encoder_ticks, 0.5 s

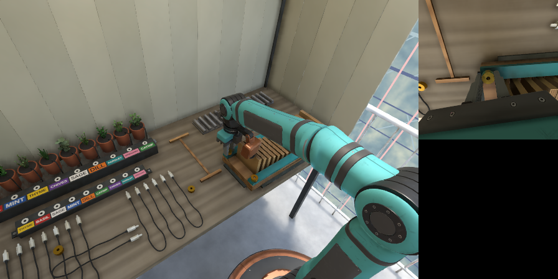R joints -6 -6 116 0 70 164, 576 57 67, 0 0 -100, 37 -93 0, 25. Base. Camera -26 397 805, 66 -27 -70, -36 -93 3
1976,1984,3365,2047,2841,3919,25,0,0,2048

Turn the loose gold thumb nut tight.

1976,1985,3363,2049,2843,3251,40,0,0,2048
